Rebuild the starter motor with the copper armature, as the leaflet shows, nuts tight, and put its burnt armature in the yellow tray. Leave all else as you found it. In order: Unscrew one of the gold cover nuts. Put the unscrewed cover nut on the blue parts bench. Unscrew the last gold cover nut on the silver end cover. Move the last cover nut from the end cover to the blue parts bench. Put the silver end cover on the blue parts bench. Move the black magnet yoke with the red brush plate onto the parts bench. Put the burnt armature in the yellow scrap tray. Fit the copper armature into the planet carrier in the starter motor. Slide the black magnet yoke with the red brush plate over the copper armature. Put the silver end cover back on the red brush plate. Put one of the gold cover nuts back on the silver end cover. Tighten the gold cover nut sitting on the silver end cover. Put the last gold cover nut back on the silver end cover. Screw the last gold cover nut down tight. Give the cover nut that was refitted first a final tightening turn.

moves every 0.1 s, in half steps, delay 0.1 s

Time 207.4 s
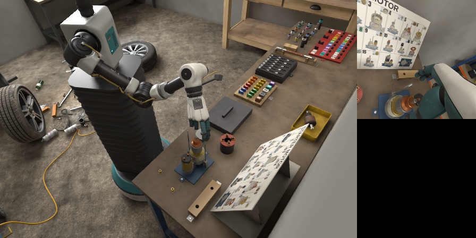C547 R510682407499600500521500402089t515495625i524599625m507599626r490540566l479540559e444678458

R597520550497456497500
R577550539497454497500
R557580530497454497500
R541600523498456495500
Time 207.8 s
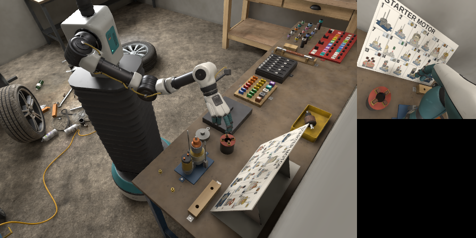C547 R529690416500600498551498414089t515495625i524599625m507599626r490540566l479540559e448674464

R533604520498458495500
R526592515497464497500
R521570514499474497500
R510538508499486497500
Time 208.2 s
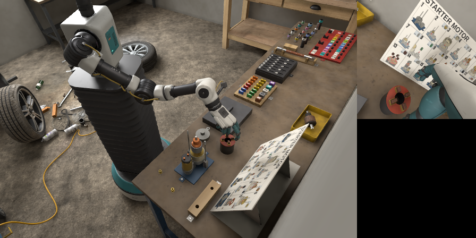C547 R537711420503600497574496433089t515495625i524599625m507599626r490540566l479540559e444680465

R501512504
hold
hold
R499516504t500504500i500497500m499497500
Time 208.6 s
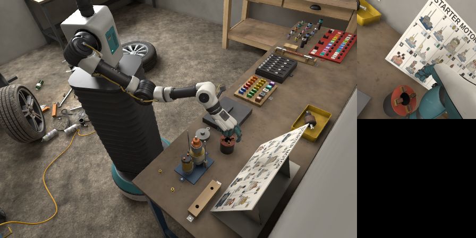C547 R537713420504600496576495435089t515495625i524599625m507599626r490540566l479540559e443681465

R499536504t501510502i499495501m499496500r500500499
R497548503t500503500i500497500m500497500r500499500
R497548501t500511501i499494501m500494500r500500499l500500499
R497546501t500497499i500501500m500500499r500500501l500499500
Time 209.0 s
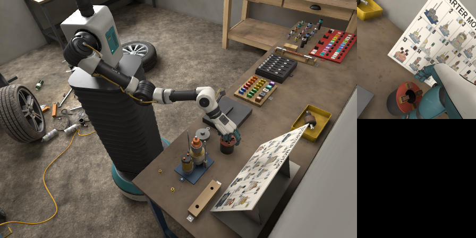C547 R537721420504600496576495435078t515501625i524594626m506595626r490540566l479540559e442682465

R499538502t500507500i500496500m500495499r500500499l500500499
R499522502t500494499i500503499m500503500r500500501l500500501
hold
hold
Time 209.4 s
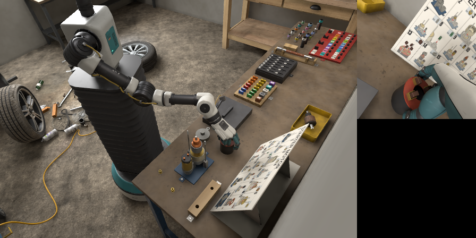C547 R538729420504600497575495435075t515503625i523593626m506593625r490540566l479539559e441682464

hold
Rt500503500i500495500m500495500
hold
Rt500504500i500495500m500495500
Rt500503500i500495500m500495500
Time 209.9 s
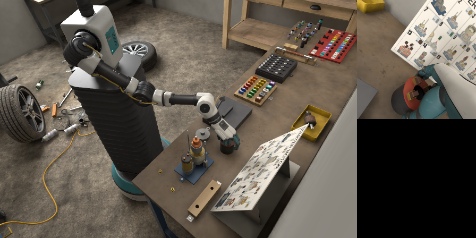C547 R537729420504600496575495435075t515501625i523591625m506591625r490540567l478539560e441682464

Rt500503500i500495500m500495500
Rt500503500i500495500m500495500
Rt500503500i500495500m500495500
Rt500503500i500495500m500495500
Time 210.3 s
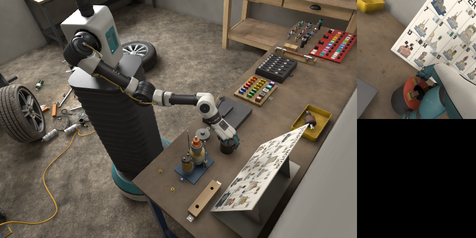C547 R537729420504600496575495435065t515505625i523585625m506585625r490540567l478539560e441682464

Rt500499500i500499500m500499500
Rt501515500i500493500m500493499r500500498l501500499
Rt502531496i499486499m500486497r500500497l501500497
Rt503541492i499480497m500481495r500500497
Ri498480497r500500497l501500497
Rt502541491i498478497m500478495r500500497
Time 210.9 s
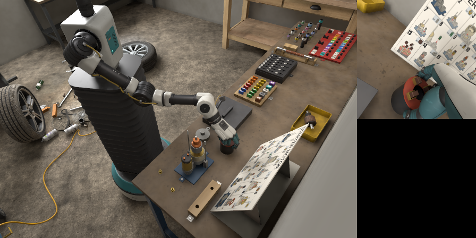C547 R537729420504600496575495435060t515508625i524583625m506584625r490540564l479539557e441682464

Rr500500497l500500498
Rr500500497l500500498
hold
R499494504r500501497l500501498
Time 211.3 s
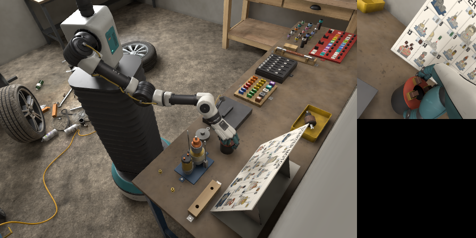C547 R537729420504600497575495434060t515508625i524583625m506583625r490540560l479539554e441682464

R499484504
R497470503
R494442500501504498500t503541490r500501498l500501498
R491420497501512498500
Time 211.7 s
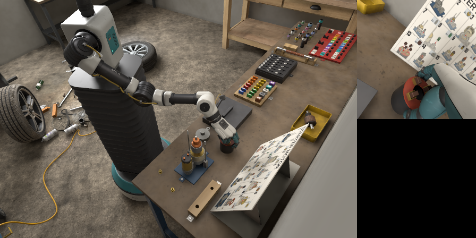C547 R537726420504600497575495434060t515508625i524583626m506583626r490541558l479540553e441682465

R485406495498518499500
R479404495500522500500i497478496r499502499
R479404495500524500500
R479408493500524500500
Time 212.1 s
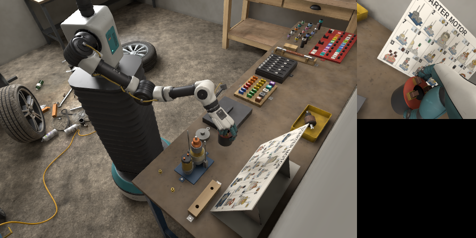C547 R534708419504600497565495424060t515508625i524583625m506583626r490542556l478541551e442681466

R477410492500526500500
R477408492500526500500
R477408492499524502500
R477408492499524502500
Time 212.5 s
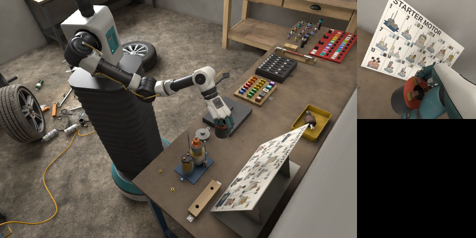C547 R529690417503600496550495414060t515508625i524583625m506583626r490543556l478541551e446677466

R470412490500526500500
R460420486500528500500
R445438477500530500500
R430460469499530502500
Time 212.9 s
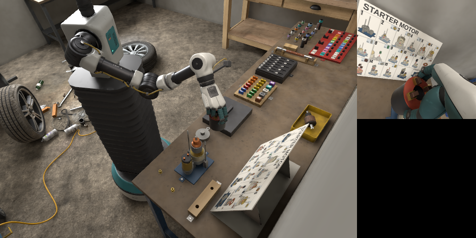C547 R523674413502600496533495406060t515508625i524583625m506583626r490543556l478541551e451671464

R421480466499528502500
R423492467500524500500
R430500469500520500500
R443506476499518502500t504541490
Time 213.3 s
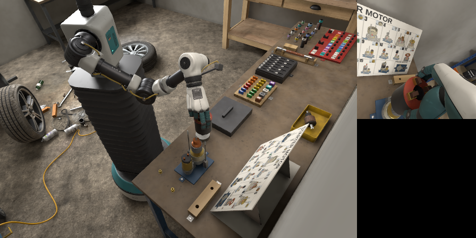C547 R507671405502600495513495401060t515508625i524583625m506583626r490543556l478541551e448674459

R465504490
R487496500
hold
hold
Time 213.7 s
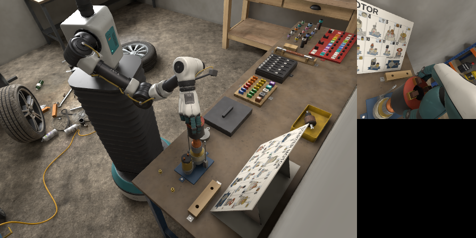C547 R501673403501600495507495400060t516508624i524583625m506583626r490543556l478541551e444678456

hold
R497510503
R495528502499502502500
R495538502
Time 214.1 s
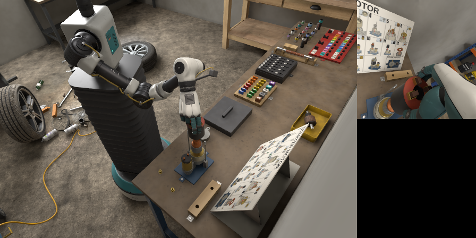C547 R501675403500600495507495400060t516508624i524583625m506583626r490543556l478541551e444678456

R499538504500500500500
R499540504
R499542504
R499536504
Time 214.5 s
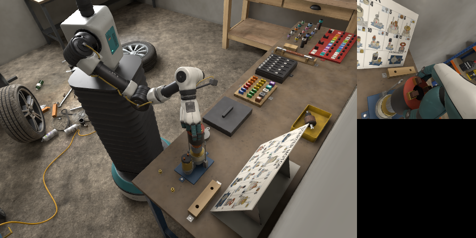C547 R501685403500600495507495400060t516508624i524583625m506583626r490543556l478541551e440683458

R499528504
R497518503
R497512503
hold
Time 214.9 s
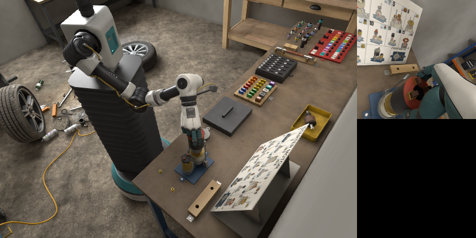C547 R501693403500600495507495400060t516508624i524583625m506583626r490543556l478541551e436686459

R499494502
Rt502541491
hold
R497496503
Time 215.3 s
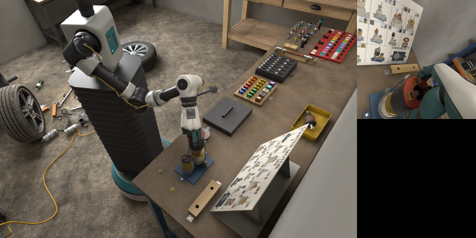C547 R501693403500600495507495400060t516508624i524583625m506583626r490543556l478541551e436686459

R497508503
R499522504
R499530504
R499528504
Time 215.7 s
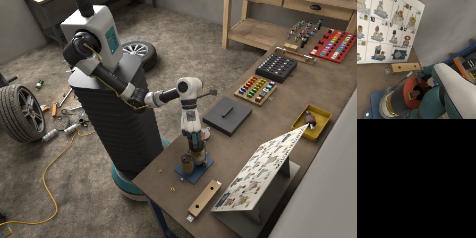C547 R501697403500600495507495400060t516508624i524583625m506583626r490543556l478541551e435687459

R499522504
R499514504
R499510504
R499510504
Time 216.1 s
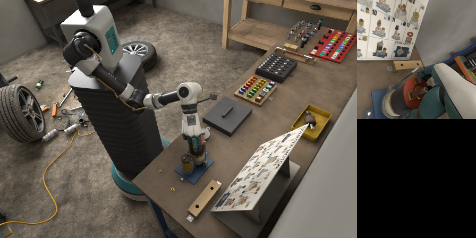C547 R501703403500600495507495400060t516508624i524583625m506583626r490543556l478541551e432689460

R499510504
R497508503
hold
hold
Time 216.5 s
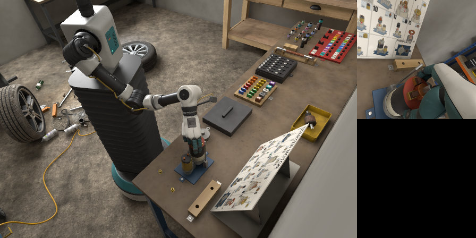C547 R501706403500600495507495400060t516508624i524583625m506583626r490543556l478541551e431690460

R499498504t500532495i498484498m500484496
Rt500511500i499494500m500494499
Rt500499500i500501500m500501500
Rt500497500i500503500m500503500
Rt500495500i500505500m500505500
Rt500485499i500516500m500516500r500498504l500500503
